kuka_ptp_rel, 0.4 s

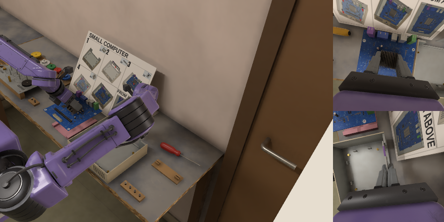R joints 110 14 42 74 139 53 -80, 584 -38 98, -1 42 -91, 100 0 -1, 6. L joints 115 51 49 126 39 67 67, 497 186 110, 50 0 -87, 0 -100 0, 43. Torso joints 754. Base. Camera -56 -701 974, 60 45 -66, 65 -75 8

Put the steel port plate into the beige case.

R: PTP_REL {A1 -0.66, A2 -0.74, A3 0.38, A4 -0.75, A5 -0.33, A6 -0.07, A7 0.53}
R: GRIP(0.0)
L: PTP_REL {A1 -0.02, A2 0.11, A3 -0.03, A4 -0.02, A5 0.01, A6 -0.09, A7 -0.06}
L: GRIP(33.4)
